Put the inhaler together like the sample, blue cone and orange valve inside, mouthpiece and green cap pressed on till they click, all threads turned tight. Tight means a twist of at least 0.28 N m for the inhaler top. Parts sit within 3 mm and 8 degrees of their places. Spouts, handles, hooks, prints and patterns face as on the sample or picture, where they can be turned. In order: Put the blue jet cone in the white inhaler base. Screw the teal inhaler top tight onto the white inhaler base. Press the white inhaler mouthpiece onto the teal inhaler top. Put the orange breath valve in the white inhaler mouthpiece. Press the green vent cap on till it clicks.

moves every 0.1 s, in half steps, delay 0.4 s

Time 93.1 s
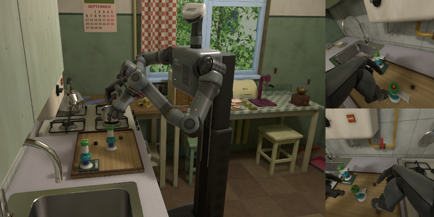C520 R435628625518578440402520496027t517516623i526576625m506544574r487540567e470592745 L444637585469592526544490589030t517486624i526422625m506456574r487459567e534635555

L506498495
hold
hold
hold
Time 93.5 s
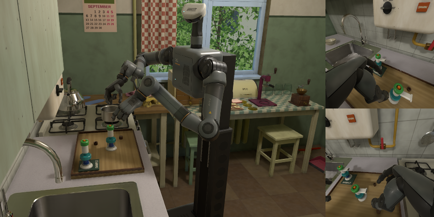C520 R435628625518578440402520496027t517516623i526576625m506544574r487540567e470592745 L450634580458582538552488585032t517487624i526421625m506456575r487459567e553637550

hold
hold
hold
hold
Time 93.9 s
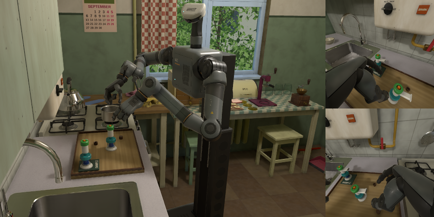C520 R434628625518578440402520496027t517516623i526576625m506544574r487540567e470592745 L450634580457581539553488584032t517487624i526421625m506456575r487459567e556637550

hold
hold
hold
hold
